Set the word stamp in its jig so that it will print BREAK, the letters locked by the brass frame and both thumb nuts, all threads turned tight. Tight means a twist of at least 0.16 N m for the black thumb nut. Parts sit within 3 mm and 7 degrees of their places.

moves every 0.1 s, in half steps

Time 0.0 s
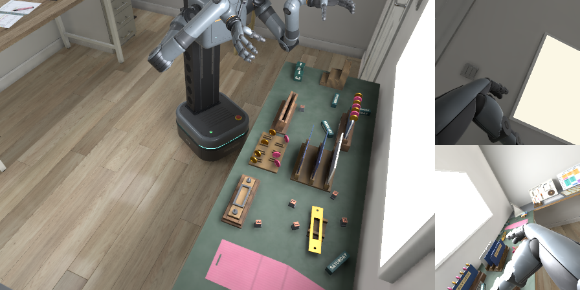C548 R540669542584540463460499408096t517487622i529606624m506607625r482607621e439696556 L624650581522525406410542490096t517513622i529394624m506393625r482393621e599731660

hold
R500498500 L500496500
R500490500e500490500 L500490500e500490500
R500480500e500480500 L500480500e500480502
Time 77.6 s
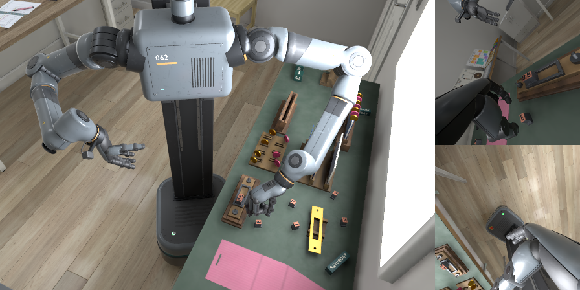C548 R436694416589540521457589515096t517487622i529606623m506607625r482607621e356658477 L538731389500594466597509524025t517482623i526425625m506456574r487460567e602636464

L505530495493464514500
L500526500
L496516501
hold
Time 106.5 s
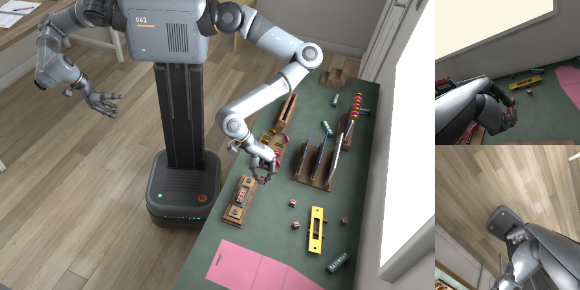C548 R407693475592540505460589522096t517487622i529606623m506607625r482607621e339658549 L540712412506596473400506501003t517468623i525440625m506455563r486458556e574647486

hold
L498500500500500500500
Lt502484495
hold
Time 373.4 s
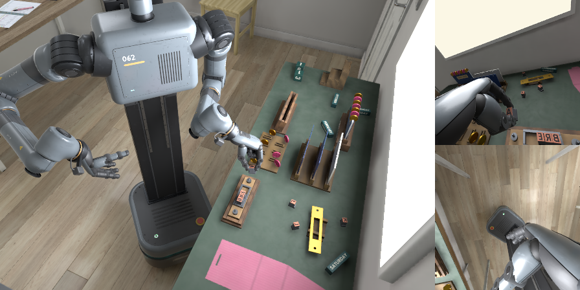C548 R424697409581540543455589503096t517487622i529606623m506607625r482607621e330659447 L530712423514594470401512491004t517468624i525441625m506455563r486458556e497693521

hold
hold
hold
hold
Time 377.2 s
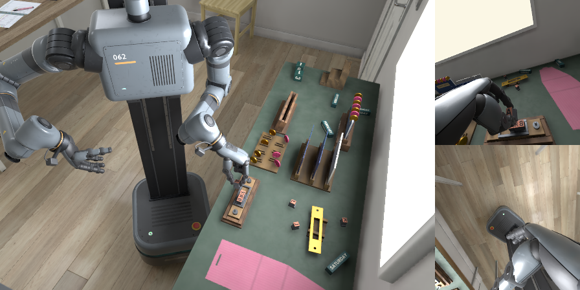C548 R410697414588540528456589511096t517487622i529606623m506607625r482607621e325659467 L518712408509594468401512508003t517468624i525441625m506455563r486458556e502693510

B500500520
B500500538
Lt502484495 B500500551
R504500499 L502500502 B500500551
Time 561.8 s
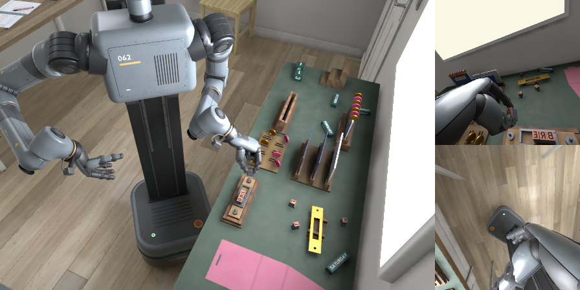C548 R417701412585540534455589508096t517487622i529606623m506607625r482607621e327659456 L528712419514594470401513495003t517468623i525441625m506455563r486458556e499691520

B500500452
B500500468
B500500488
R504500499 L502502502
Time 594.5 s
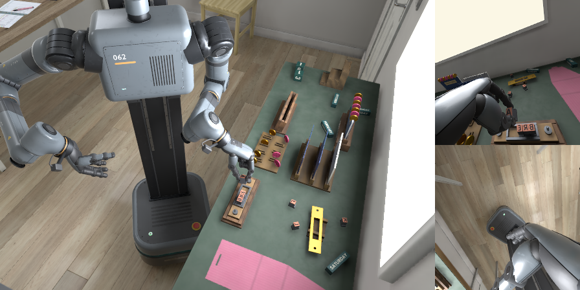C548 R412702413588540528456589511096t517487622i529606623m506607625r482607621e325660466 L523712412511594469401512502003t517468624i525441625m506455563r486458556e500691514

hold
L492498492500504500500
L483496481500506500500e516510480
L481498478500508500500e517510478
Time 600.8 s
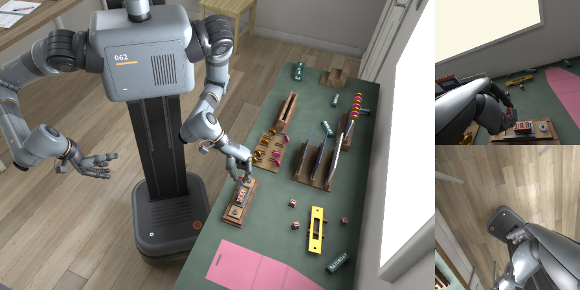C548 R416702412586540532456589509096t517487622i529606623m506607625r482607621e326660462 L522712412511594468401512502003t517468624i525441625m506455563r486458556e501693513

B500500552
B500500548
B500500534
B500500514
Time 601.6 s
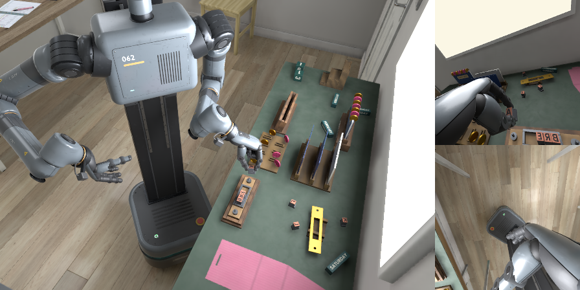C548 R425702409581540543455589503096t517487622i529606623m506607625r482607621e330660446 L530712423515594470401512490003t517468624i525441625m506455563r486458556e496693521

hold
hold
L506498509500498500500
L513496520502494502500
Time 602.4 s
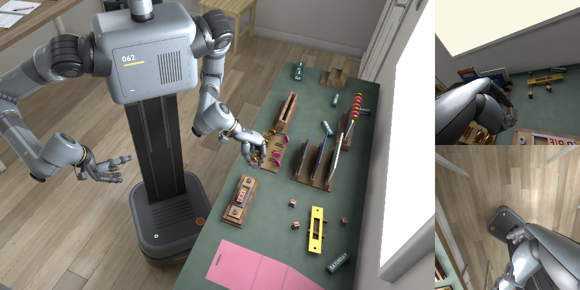C548 R425702409581540543455589503096t517487622i529606623m506607625r482607621e330660446 L534712428517594471402513485003t517468624i525441625m506455563r486458556e495691524

hold
hold
B500500495
B500500480
L498500498 B500500462
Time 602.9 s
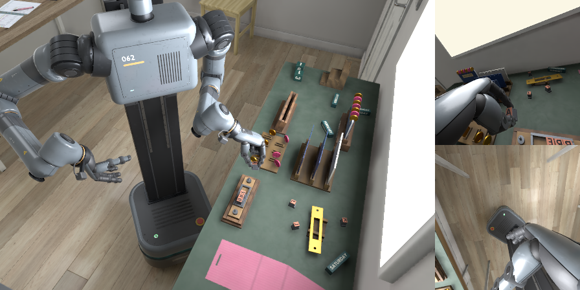C548 R424702410582540541455589504096t517487622i529606623m506607625r482607621e330660448 L533712426516594471402513486003t517468624i525441625m506455563r486458556e496691523

R498500500 B500500449
R496500501 B500500449
B500500459
B500500478
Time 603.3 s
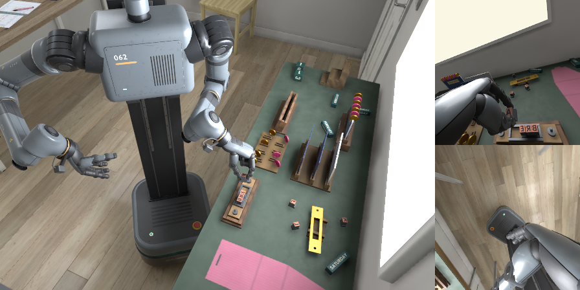C548 R412702413587540529456589511096t517487622i529606623m506607625r482607621e325659465 L522712413512594469401513501003t517468624i525441625m506455563r486458556e501692514

R504500499
L504502501
hold
hold
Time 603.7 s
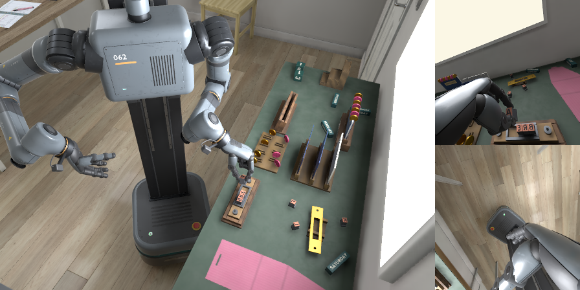C548 R412702413587540528456589511096t517487622i529606623m506607625r482607621e325660466 L522712412512594469401513502003t517468624i525441625m506455563r486458556e501691514

hold
hold
hold
L492498492500504502500
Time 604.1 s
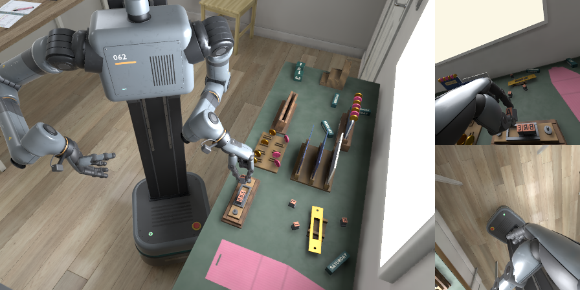C548 R412702413587540528456589511096t517487622i529606623m506607625r482607621e325660466 L522712412512594469401513502003t517468624i525441625m506455563r486458556e501691514

L483496481500506502500
L481498478500508500500
L481502480498508500500
L487504489
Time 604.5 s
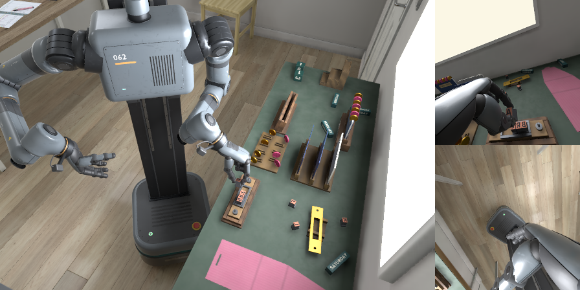C548 R412702413587540528456589511096t517487622i529606623m506607625r482607621e325660466 L518712408509594468401512507003t517468624i525441625m506455563r486458556e501693511

hold
hold
hold
B500500505
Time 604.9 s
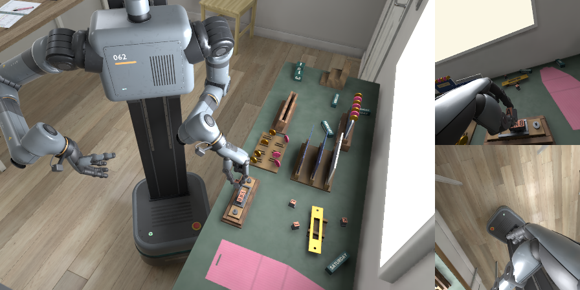C548 R412702413587540528456589511096t517487622i529606623m506607625r482607621e325660466 L518712408509594468401512507003t517468624i525441625m506455563r486458556e501693511

B500500520
B500500539
B500500551
R504500499 L504500501 B500500551
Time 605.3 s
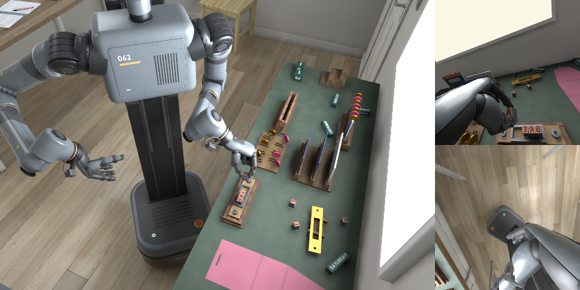C548 R421702410583540538455589506096t517487622i529606623m506607625r482607621e328660455 L527712417513594469401512496003t517468624i525441625m506455563r486458556e498693516

B500500540
B500500522
L498498498
R496500501
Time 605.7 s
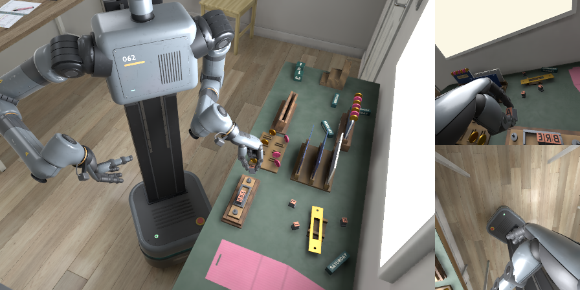C548 R426702409581540543455589503096t517487622i529606623m506607625r482607621e331660445 L531712423514594470401512490003t517468624i525441625m506455563r486458556e495693521

L498500498
hold
hold
hold
L500500502
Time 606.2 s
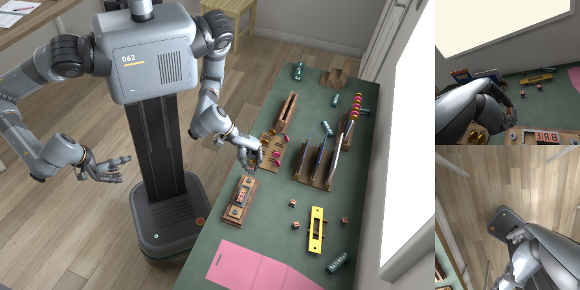C548 R425702409581540543455589503096t517487622i529606623m506607625r482607621e330660446 L530712422514594470401512490003t517468624i525441625m506455563r486458556e495693521

L506498509500496500500
L513496520502494500500
L516498525502494500500
L516502523500494498500
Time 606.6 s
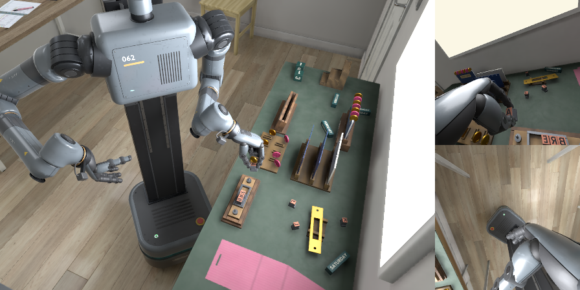C548 R425702409581540543455589503096t517487622i529606623m506607625r482607621e330660446 L533711426515594471402512487003t517468624i525441625m506455563r486458556e495692523

L509502514500494498500
hold
hold
hold
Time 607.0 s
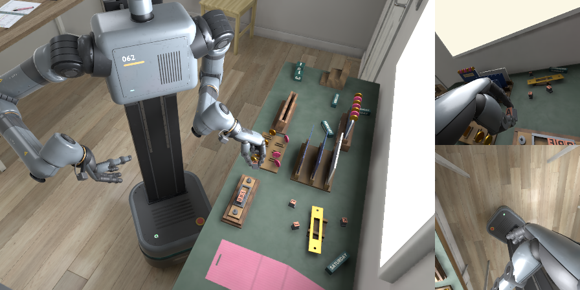C548 R425702409581540543455589503096t517487622i529606623m506607625r482607621e330660446 L534712427517594471402513484003t517468624i525441625m506455563r486458556e494691524

B500500499
B500500489
B500500471
R498500500 L498500498 B500500453
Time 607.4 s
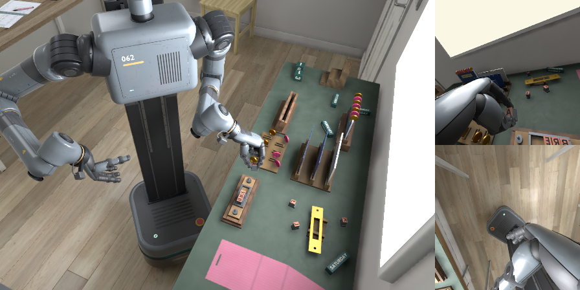C548 R423702410583540540455589505096t517487622i529606623m506607625r482607621e329660450 L532712424516594471402513488003t517468624i525441625m506455563r486458556e496691522

L498500498500502500500 B500500447
L498500498 B500500453
L500500500500500500500 B500500469
B500500488
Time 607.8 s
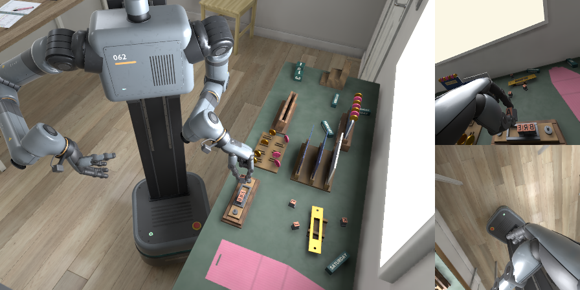C548 R412702413587540528456589511096t517487622i529606623m506607625r482607621e325659466 L522712412512594469401513502003t517468624i525441625m506455563r486458556e500692514

R504500499 L504500501
L502500502
hold
hold
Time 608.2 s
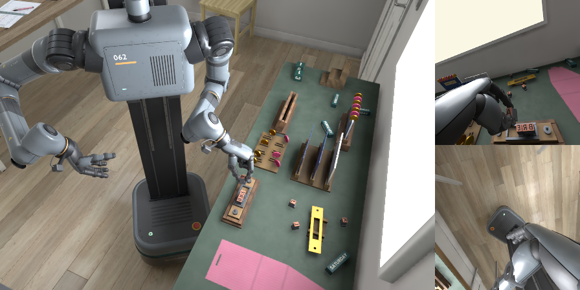C548 R412703413587540528456589511096t517487622i529606623m506607625r482607621e325660466 L522712412511594469401513502003t517468624i525441625m506455563r486458556e500691514

hold
hold
L492498492500504502500
L484496483500506502500
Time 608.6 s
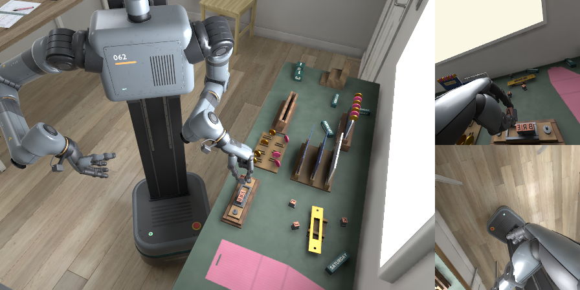C548 R412703413587540528456589511096t517487622i529606623m506607625r482607621e325660466 L522712412511594469401512503003t517468624i525441625m506455563r486458556e500692514

L481500478500508500500e515510478
L481502480500508500500e521508483
L489502488
hold
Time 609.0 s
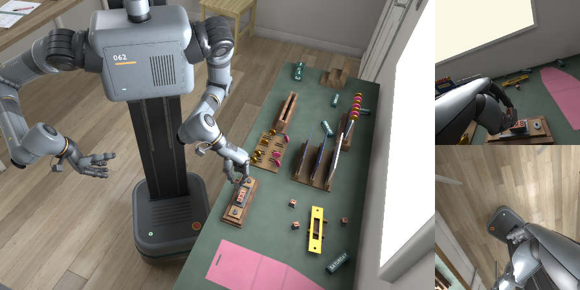C548 R412703413587540528456589511096t517487622i529606623m506607625r482607621e325660466 L518712408509594468401512508003t517468624i525441625m506455563r486458556e503693510

hold
hold
B500500505
B500500520
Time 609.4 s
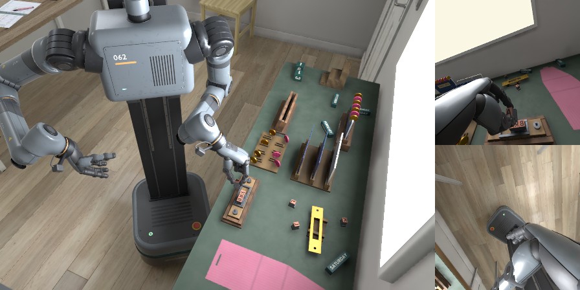C548 R413703413587540529456589511096t517487622i529606623m506607625r482607621e325660465 L518712408509594468401512507003t517468624i525441625m506455563r486458556e502693510

B500500539
L502500502 B500500551
R504500499 B500500551
B500500541
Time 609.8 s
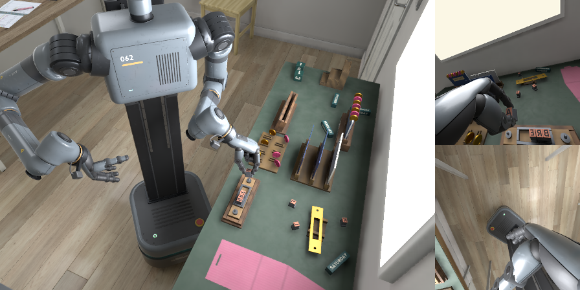C548 R424703409582540541455589504096t517487622i529606623m506607625r482607621e329660450 L529712421514594470401512493003t517468624i525441625m506455563r486458556e499693518

L500500500 B500500522
hold
R496500501 L498500498
hold
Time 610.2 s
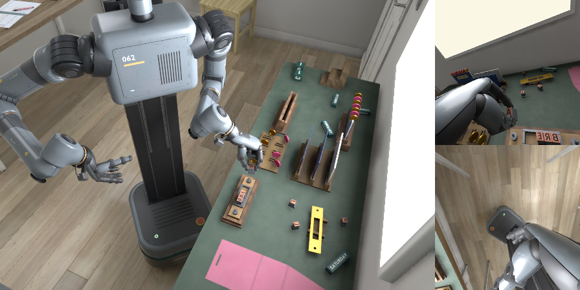C548 R425703409581540543455589503096t517487622i529606623m506607625r482607621e330660445 L530712422514594470401512490003t517468624i525441625m506455563r486458556e497693521

hold
hold
hold
hold
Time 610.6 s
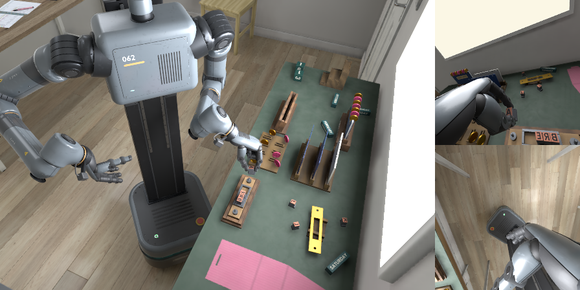C548 R425703409581540543455589503096t517487622i529606623m506607625r482607621e330660446 L530712422514594470401512491003t517468624i525441625m506455563r486458556e497693520

L506498509500496500500
L513496520500494500500
L516498525500494500500
L516502523500492498500
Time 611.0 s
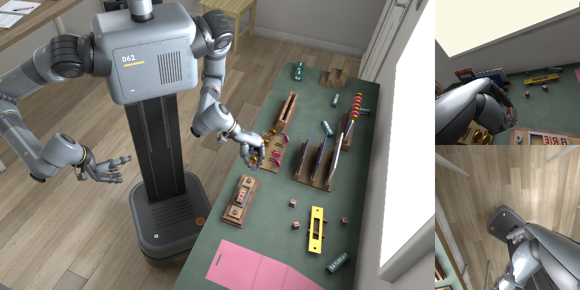C548 R425703409581540543455589503096t517487622i529606623m506607625r482607621e330660446 L533712426516594471402512486003t517468624i525441625m506455563r486458556e497692523

L509502514
hold
hold
hold
B500500498
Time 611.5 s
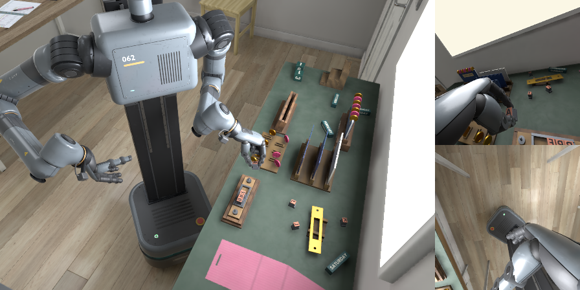C548 R425703409581540543455589503096t517487622i529606623m506607625r482607621e330660446 L534712427517594471402513485003t517468624i525441625m506455563r486458556e496692524

B500500488
B500500471
R498500500 L498500498 B500500454
B500500448
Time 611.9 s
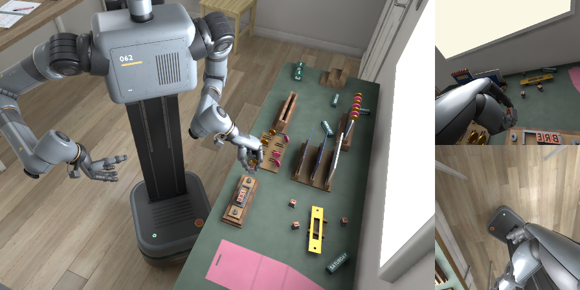C548 R420703411584540537455589507096t517487622i529606623m506607625r482607621e328660454 L529712420514594470401513492003t517468624i525441625m506455563r486458556e499692520

B500500453
B500500468
hold
R504500499 L504502501
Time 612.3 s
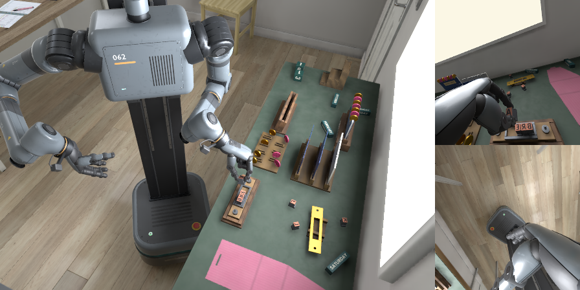C548 R412703413588540528456589511096t517487622i529606623m506607625r482607621e325660467 L521712411511594469401513503003t517468624i525441625m506455563r486458556e502692513

hold
hold
hold
hold
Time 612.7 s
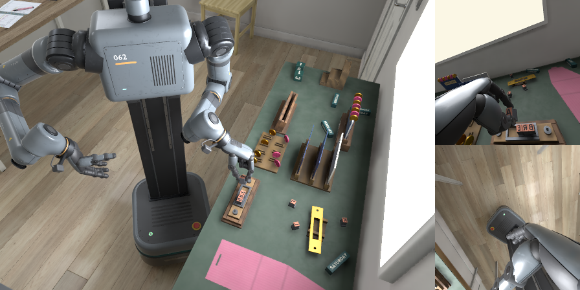C548 R412703413587540528456589511096t517487622i529606623m506607625r482607621e325660465 L522712412511594469401513502003t517468624i525441625m506455563r486458556e502692514

hold
L500500498
L492498492500504500500
L484496483502506502500
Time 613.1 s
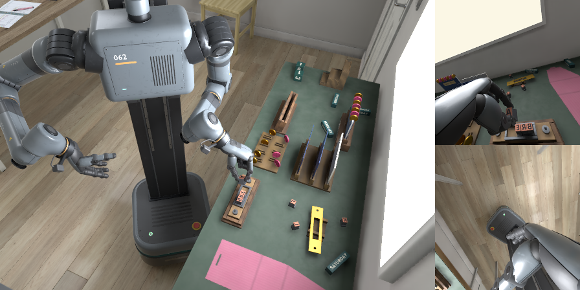C548 R413703413587540528456589511096t517487622i529606623m506607625r482607621e325660465 L521712411511594469401513504003t517468624i525441625m506455563r486458556e502692514

L481498478500508502500
L481502480498508500500
L487504489
hold
